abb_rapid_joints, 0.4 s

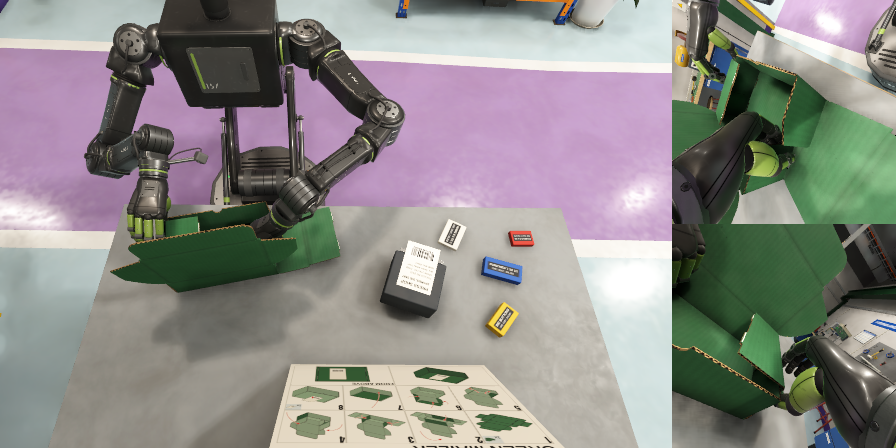R joints 46 27 -42 125 3 -96 39, 528 -134 869, 47 -14 -87, 88 9 46, 35, tips 11 21 124, 22 73 126, 4 71 125, -13 72 122, -27 73 109. L joints 85 37 -80 84 100 -67 -63, 557 116 820, 34 8 -94, 15 98 14, 0, tips 18 -42 124, 21 -56 125, 4 -50 124, -12 -50 122, -27 -52 109. Torso joints 250. Base. Camera 922 244 1657, -46 3 -89, 5 100 2
T_ROB_R: MoveAbsJ [46.1,26.6,-42.0,125.0,3.3,-95.5,39.5], vmax, fine, tool0;
T_ROB_R: g_MoveTo 35.4;
T_ROB_R: Set_thumb [11.4,21.5,124.1];
T_ROB_R: Set_index [21.6,72.8,125.7];
T_ROB_R: Set_middle [4.2,70.9,125.3];
T_ROB_R: Set_ring [-12.6,71.7,121.5];
T_ROB_R: Set_little [-27.0,73.3,109.4];
T_ROB_L: MoveAbsJ [85.4,37.0,-80.0,83.5,100.5,-66.6,-62.6], vmax, fine, tool0;
T_ROB_L: g_MoveTo 0.0;
T_ROB_L: Set_thumb [18.0,-41.6,124.4];
T_ROB_L: Set_index [21.2,-56.0,124.5];
T_ROB_L: Set_middle [4.3,-49.6,123.8];
T_ROB_L: Set_ring [-12.5,-49.8,121.6];
T_ROB_L: Set_little [-27.5,-52.2,109.3];
Set_torso [249.9];
Set_base [0.0,0.0,0.0];

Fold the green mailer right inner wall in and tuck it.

T_ROB_R: MoveAbsJ [44.3,27.0,-37.6,125.0,9.3,-93.7,40.6], vmax, fine, tool0;
T_ROB_R: g_MoveTo 33.2;
T_ROB_R: Set_thumb [18.6,23.4,124.5];
T_ROB_R: Set_index [21.6,71.1,125.7];
T_ROB_R: Set_middle [4.2,71.0,124.8];
T_ROB_R: Set_ring [-12.7,72.0,121.6];
T_ROB_R: Set_little [-27.0,73.1,109.4];
T_ROB_L: MoveAbsJ [84.8,36.8,-80.5,83.2,100.3,-66.3,-63.0], vmax, fine, tool0;
T_ROB_L: g_MoveTo 0.3;
T_ROB_L: Set_thumb [16.5,-69.6,110.4];
T_ROB_L: Set_index [20.1,-41.1,118.5];
T_ROB_L: Set_middle [4.6,-47.1,122.5];
T_ROB_L: Set_ring [-12.5,-49.6,121.6];
T_ROB_L: Set_little [-27.6,-52.8,109.3];
Set_base [-0.1,0.1,0.0];
